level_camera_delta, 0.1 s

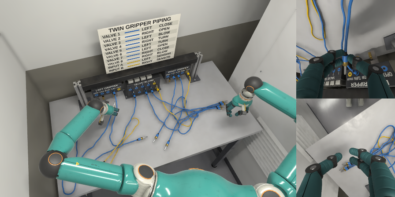R 467 925 564, 0 100 -1, -99 0 15, 15, tips 0 -16 146, 12 16 146, -12 16 147. L -181 992 616, 16 87 47, -95 0 32, 6, tips 0 12 145, 12 -11 146, -12 -13 147. Base. Camera 1128, 2 82 58, 100 -2 0

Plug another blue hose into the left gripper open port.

R500500500500500500501t500500500i500501501m500501500 L463479520504479499494t500485493i500510496m500511496 B500500500
